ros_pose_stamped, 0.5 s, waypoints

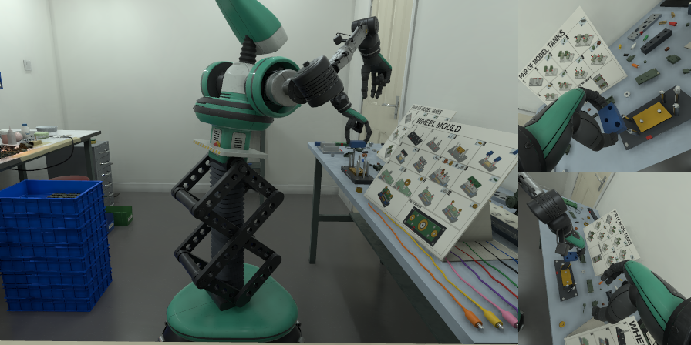R 336 -346 1125, 0 0 -100, 97 26 0, 55, tips 15 12 125, 23 81 125, 7 82 126, -10 40 66, -21 39 59. L 467 -183 932, 0 0 -100, -87 50 0, 52, tips 17 -14 125, 24 -80 125, 6 -80 125, -10 -43 56, -22 -42 51. Base. Camera -584 -1163 1164, 50 83 -26, 86 -51 2
right_pose: {position: {x: 0.3355, y: -0.3457, z: 1.1246}, orientation: {x: 0.609, y: 0.793, z: 0.001, w: 0.001}}
right_gripper: {position: 0.0546}
right_thumb: {thumb_x: 0.0149, thumb_y: 0.0118, thumb_z: 0.1246}
right_index: {index_x: 0.0233, index_y: 0.0811, index_z: 0.1254}
right_middle: {middle_x: 0.0068, middle_y: 0.0817, middle_z: 0.1256}
right_ring: {ring_x: -0.0102, ring_y: 0.0402, ring_z: 0.0660}
right_little: {little_x: -0.0212, little_y: 0.0393, little_z: 0.0594}
left_pose: {position: {x: 0.4670, y: -0.1828, z: 0.9315}, orientation: {x: -0.501, y: 0.865, z: -0.001, w: 0.001}}
left_gripper: {position: 0.0517}
left_thumb: {thumb_x: 0.0166, thumb_y: -0.0137, thumb_z: 0.1247}
left_index: {index_x: 0.0237, index_y: -0.0804, index_z: 0.1254}
left_middle: {middle_x: 0.0064, middle_y: -0.0804, middle_z: 0.1252}
left_ring: {ring_x: -0.0103, ring_y: -0.0426, ring_z: 0.0557}
left_little: {little_x: -0.0219, little_y: -0.0417, little_z: 0.0512}
base: {forward: 0.0000, left: 0.0000, turn_left: 0.000}

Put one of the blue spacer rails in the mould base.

right_pose: {position: {x: 0.3352, y: -0.3455, z: 1.1248}, orientation: {x: 0.609, y: 0.793, z: 0.001, w: 0.002}}
right_thumb: {thumb_x: 0.0150, thumb_y: 0.0119, thumb_z: 0.1246}
right_ring: {ring_x: -0.0103, ring_y: 0.0403, ring_z: 0.0658}
right_little: {little_x: -0.0209, little_y: 0.0393, little_z: 0.0594}
left_pose: {position: {x: 0.4596, y: -0.1809, z: 0.9319}, orientation: {x: -0.501, y: 0.865, z: -0.005, w: -0.017}}
left_gripper: {position: 0.0371}
left_thumb: {thumb_x: 0.0190, thumb_y: -0.0518, thumb_z: 0.1136}
left_index: {index_x: 0.0220, index_y: -0.0602, index_z: 0.1214}
left_middle: {middle_x: 0.0054, middle_y: -0.0623, middle_z: 0.1204}
left_ring: {ring_x: -0.0107, ring_y: -0.0421, ring_z: 0.0559}
left_little: {little_x: -0.0212, little_y: -0.0408, little_z: 0.0521}
base: {forward: 0.0001, left: -0.0001, turn_left: 0.000}
